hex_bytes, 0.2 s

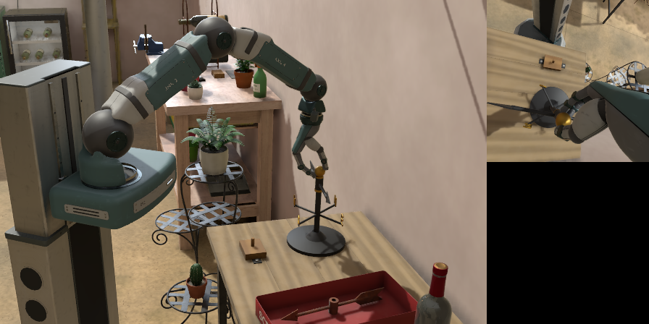R 219 659 1562, 55 80 -23, -74 60 30, 25, tips 15 27 125, 24 66 125, 7 68 126. Base. Camera 897, 0 38 93, 100 0 0

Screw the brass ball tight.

7E77FC80280BAD2BC5E53800800800800800800800800800800800800
